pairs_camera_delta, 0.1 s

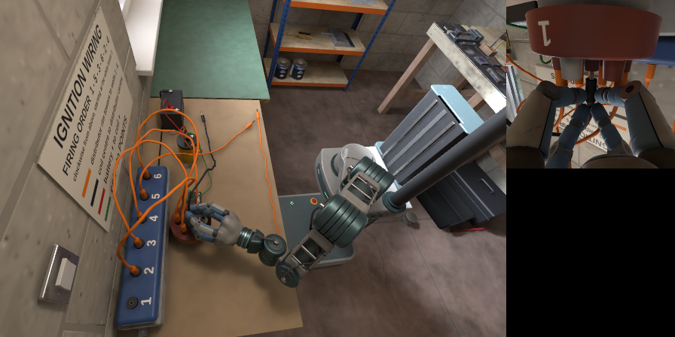R -183 138 769, -92 -38 12, -20 17 -97, 14, tips 0 -20 156, 21 0 157, 0 13 159, -15 0 159. Base. Camera 1715, 14 -54 -83

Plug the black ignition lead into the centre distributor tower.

position x=+0 y=-1 z=+1 rotation rx=+0.0 ry=+0.1 rz=+0.0 grip=+11 thumb thumb_x=+0 thumb_y=-4 thumb_z=+1 index index_x=+3 index_y=+0 index_z=+1 middle middle_x=+0 middle_y=+10 middle_z=-1 ring ring_x=-9 ring_y=+0 ring_z=-1 | base forward=+0 left=+0 turn_left=+0.0
